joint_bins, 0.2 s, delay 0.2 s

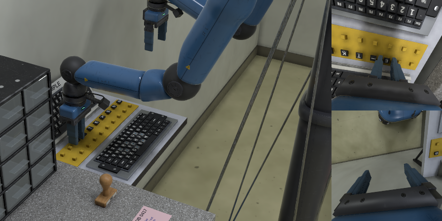R joints 6 14 97 0 -111 -6, 511 -260 146, 0 0 -100, 0 100 0, 94. L joints 1 16 73 0 -88 0, 529 227 25, 0 0 -100, -2 100 0, 25. Torso joints 831. Base. Camera -233 1360 952, 33 -79 -52, -91 -42 5

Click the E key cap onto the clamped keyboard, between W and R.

128 128 128 128 128 128 255 128 128 128 128 128 128 35 128 128 128 128
